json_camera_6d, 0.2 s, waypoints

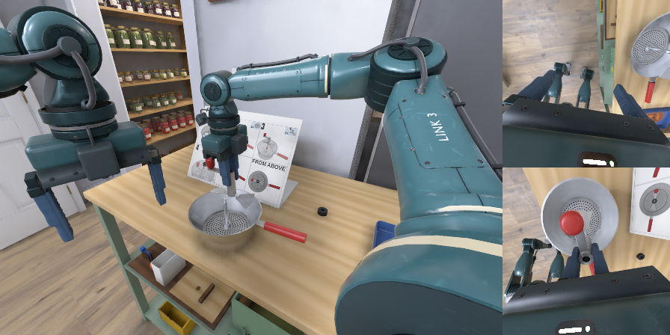R -51 25 522, 5 87 49, 51 -44 74, 22. L -194 64 310, 0 88 47, 78 -29 56, 110. Base. Camera 452, 0 -88 -47
{"right": {"position": [-0.051, 0.025, 0.522], "rotation": [-0.861, -0.208, 0.463, 0.505, -0.444, 0.740], "gripper": 0.022}, "left": {"position": [-0.194, 0.064, 0.310], "rotation": [-0.629, -0.364, 0.687, 0.777, -0.294, 0.556], "gripper": 0.110}, "base": [0.000, 0.000, 0.000]}

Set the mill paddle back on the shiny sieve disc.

{"right": {"position": [-0.066, 0.024, 0.528], "rotation": [-0.862, -0.227, 0.453, 0.506, -0.410, 0.759], "gripper": 0.000}, "left": {"position": [-0.194, 0.064, 0.310], "rotation": [-0.629, -0.364, 0.687, 0.777, -0.294, 0.556], "gripper": 0.110}, "base": [0.000, 0.000, 0.000]}
